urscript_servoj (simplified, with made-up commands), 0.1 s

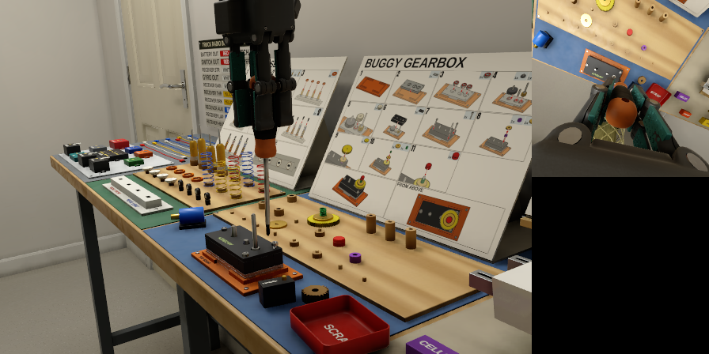R joints 90 43 94 109 -89 -94 -102, 706 -124 214, 0 0 -100, -21 -98 0, 30. Torso joints 717. Camera 213 -556 291, 73 64 -24, 65 -76 -6
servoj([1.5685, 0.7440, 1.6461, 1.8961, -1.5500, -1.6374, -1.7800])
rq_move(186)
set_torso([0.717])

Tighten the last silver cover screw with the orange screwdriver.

servoj([1.5786, 0.7408, 1.6373, 1.8876, -1.5437, -1.6327, -2.2262])
rq_move(207)
set_torso([0.713])
